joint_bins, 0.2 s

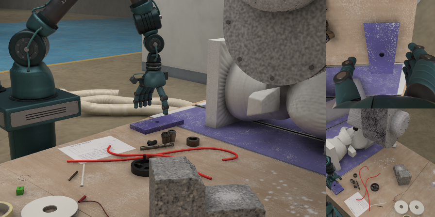R joints 34 37 126 0 17 -122, 389 -252 87, 0 0 -100, 3 100 0, 119, tips 0 -70 144, 35 68 147, 12 68 147, -12 68 147, -35 68 147. Camera -614 -1377 512, 66 70 -28, 73 -68 1

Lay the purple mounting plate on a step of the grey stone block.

124 141 122 128 122 134 242 128 128 128 128 128 128 128 128 128 128 128 128 128 128 128
